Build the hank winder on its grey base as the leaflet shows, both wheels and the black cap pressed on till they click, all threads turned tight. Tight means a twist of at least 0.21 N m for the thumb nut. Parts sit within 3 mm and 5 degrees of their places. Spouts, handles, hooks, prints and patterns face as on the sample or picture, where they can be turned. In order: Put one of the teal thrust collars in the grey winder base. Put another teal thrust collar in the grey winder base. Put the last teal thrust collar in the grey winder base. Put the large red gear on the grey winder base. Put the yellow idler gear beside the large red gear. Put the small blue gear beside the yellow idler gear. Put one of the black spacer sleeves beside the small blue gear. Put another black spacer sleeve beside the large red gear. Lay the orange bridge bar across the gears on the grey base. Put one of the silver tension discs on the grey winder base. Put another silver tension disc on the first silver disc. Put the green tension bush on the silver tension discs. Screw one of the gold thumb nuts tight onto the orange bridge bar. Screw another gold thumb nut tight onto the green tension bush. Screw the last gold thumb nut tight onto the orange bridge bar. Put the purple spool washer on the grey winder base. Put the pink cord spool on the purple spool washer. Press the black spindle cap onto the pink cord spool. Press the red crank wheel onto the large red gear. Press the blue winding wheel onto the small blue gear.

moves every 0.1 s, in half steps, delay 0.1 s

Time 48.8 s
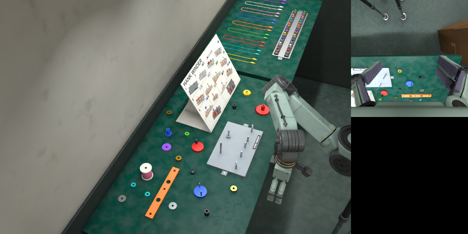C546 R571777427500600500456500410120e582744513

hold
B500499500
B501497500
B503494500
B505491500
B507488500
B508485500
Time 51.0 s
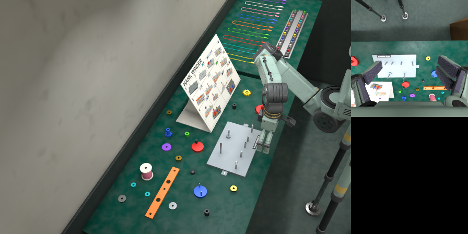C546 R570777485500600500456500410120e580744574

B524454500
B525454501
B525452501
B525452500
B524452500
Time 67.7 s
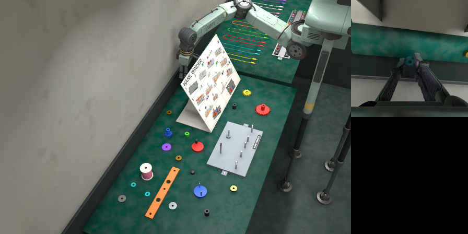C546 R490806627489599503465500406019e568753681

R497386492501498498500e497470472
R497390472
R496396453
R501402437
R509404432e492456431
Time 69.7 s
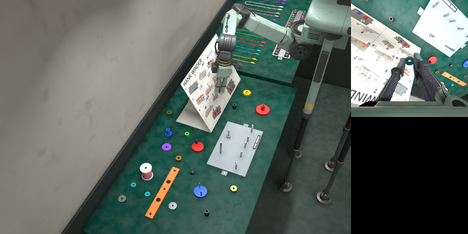C546 R533785557489599498520500402019e558744644

R558570429498442499500
R559568427500442500500e482538455
R563564425500444500500e487534449
R566556422498444499500e490532441
R570550423498442499500e493532440
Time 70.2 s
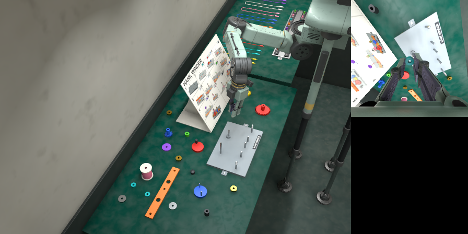C546 R549802537492599493566500425019e553755631

R569550434498444499500e494534443
R565556449499448502500e495536456
R543558471498460499500e494534473
R517552490498478499500
R503538499498490499500
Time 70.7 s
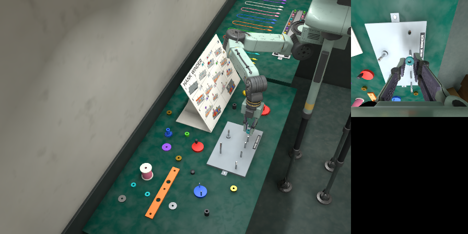C546 R562816526495599490590500456019e552763621

R499520502
R497506501
hold
R500500500
hold
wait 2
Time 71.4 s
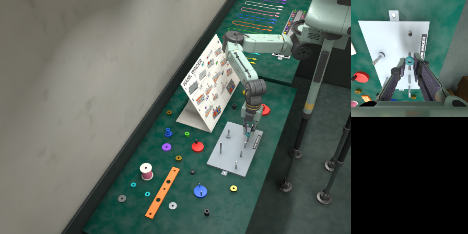C546 R562819526495599489590500457019e551765622

R499502497
R500506496
R501512498
R500518500
R500526500
R500532500
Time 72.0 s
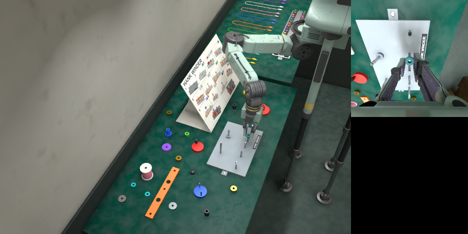C546 R562822525495599489590500457019e551767621

R500534500
R500532500
R500526500e500506496
R500516500
hold
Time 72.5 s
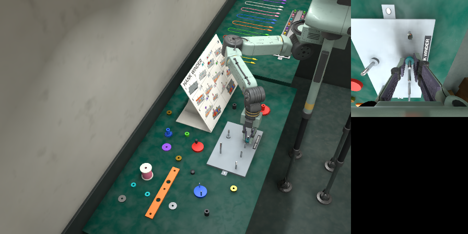C546 R562830525495599489590500457019e550770621

hold
R500500500
hold
R500500500502500501514
hold
hold
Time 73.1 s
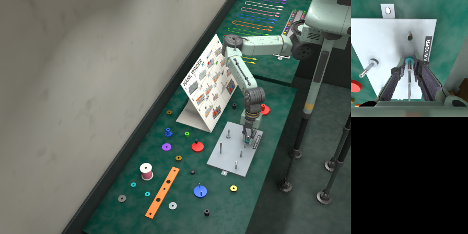C546 R562830525495599490590500457023e550769621

hold
hold
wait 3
R500486500
R500470500
R500450500
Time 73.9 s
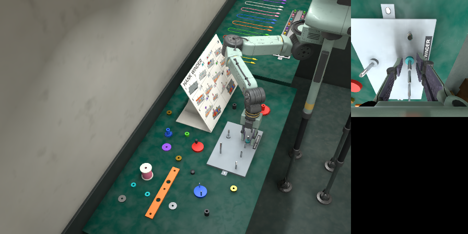C546 R562828525495599490590500457033e551768621

R500438500
R500424500e509460499
R500424500e510460498
R500448500e507472499
R500480500
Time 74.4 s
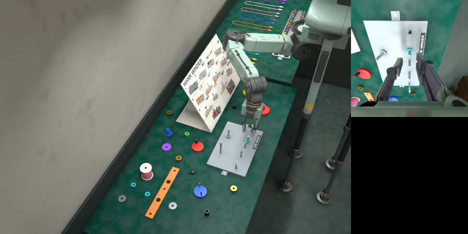C546 R562811525495599490590500457033e552760621

hold
hold
hold
B499501499
B498504499
B498507498
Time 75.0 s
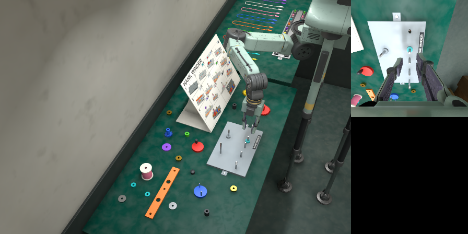C546 R562810525495599490590500457033e553760620

B497510498
B496512497
B495514497
B494516496
B493519495
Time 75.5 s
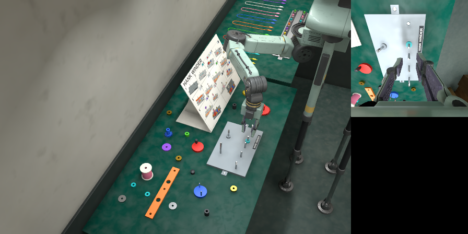C546 R560810520495599490590500456033e552760615

B492521494
B491523494
B491524494
B490527493
B489530492
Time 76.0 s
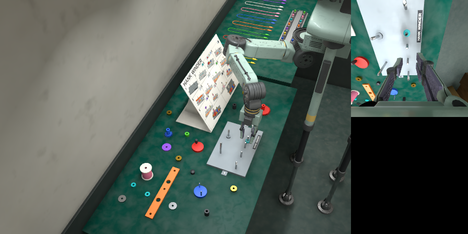C546 R557810510495599490589500454033e551760605

B488531492
B488533492
B488535491
B487537491
B486537491
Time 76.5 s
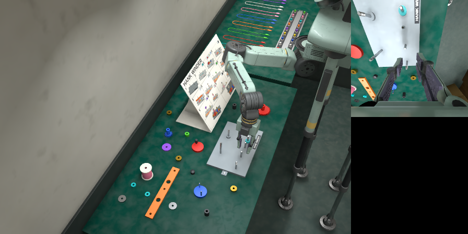C546 R551810495494599490587500452033e549760591

B485539490
B485540489
B485542489
B484543489
B484544489
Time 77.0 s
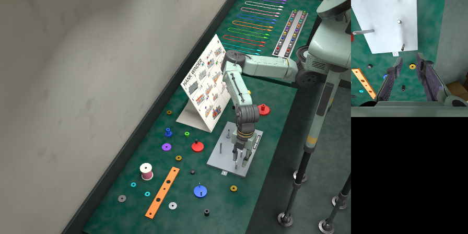C546 R545810478494599491586500448033e546760574

B483546488
B483547488
B483547488
B483548488
B483548488
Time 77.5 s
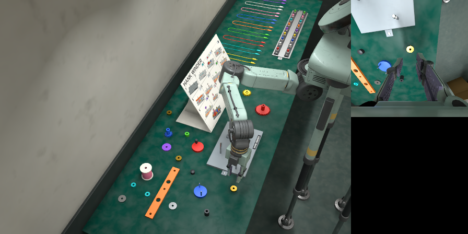C546 R537810459493599491583500445033e541760554

B482549488
B483548488
B482549487
B482549487
B482548488
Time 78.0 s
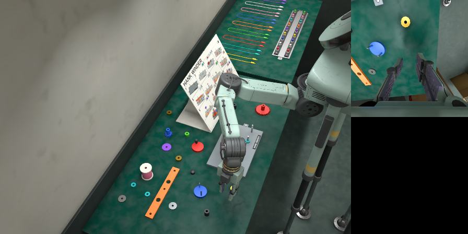C546 R527810439493599491581500441033e536760534

B483548488
B483547488
B483548487
B482548488
B483546488
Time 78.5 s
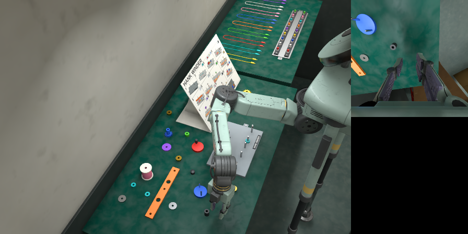C546 R516810420493599491578500437033e530760515

B483545489
B484544489
B484544489
B485543489
B485542489
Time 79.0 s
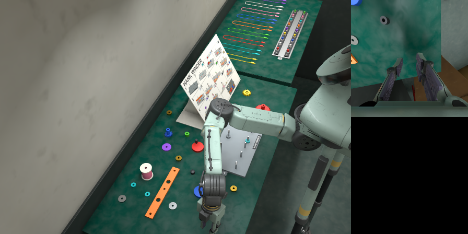C546 R506810403492599492575500434033e523760497

B486539490
B486537490
B487536491
B487535491
B488534492
